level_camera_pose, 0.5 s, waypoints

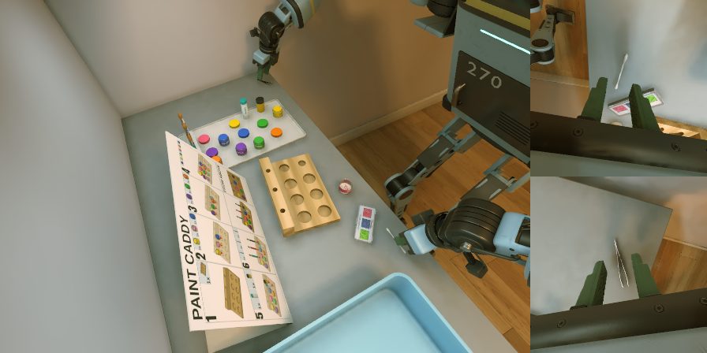R -61 643 996, -22 96 17, 60 -1 80, 34. L 286 631 266, -12 94 32, -93 0 -37, 30. Base. Camera 683, -7 80 59, 100 8 0
R485661499478596517560499580034 L571658316488594532407500463030 B500500500

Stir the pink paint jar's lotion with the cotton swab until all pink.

L571666317488594532407501463030
